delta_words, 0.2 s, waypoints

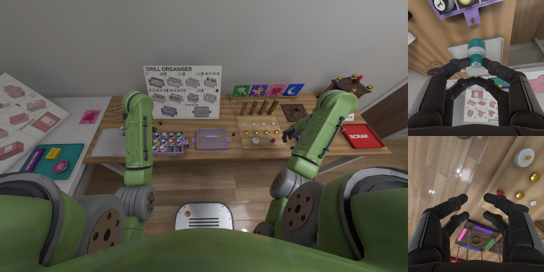R 417 566 313, 0 100 0, -50 0 87, 26, tips 18 -21 146, 18 21 147, -18 21 147, -18 -21 147. L -341 549 361, -49 86 13, -26 0 -97, 14, tips 18 15 146, 18 -15 146, -18 -5 142, -18 5 142. Base. Camera 685, 0 85 53, 100 0 0

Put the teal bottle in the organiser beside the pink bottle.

R right 0 tipaway 0 open 1t500500501i500501500m500501500r500499500 L right 107 up 12 near 17 cw 19 close 14t500481492i500528486m500516492r500484492 B500500500
